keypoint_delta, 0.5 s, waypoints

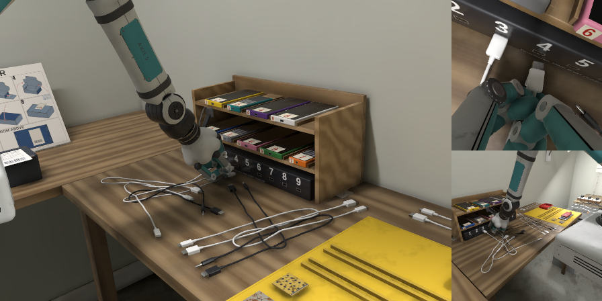R -42 438 1053, 43 80 42, 23 35 -91, 1, tips 0 -3 139, -21 7 89, 6 11 146, 11 3 116, 9 -8 114. Base. Camera 459, -2 34 94, 100 7 0

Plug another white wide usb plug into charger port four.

R499510499503501498501498506t500510493i500499504m498495498r498491492l503508492 B500500500
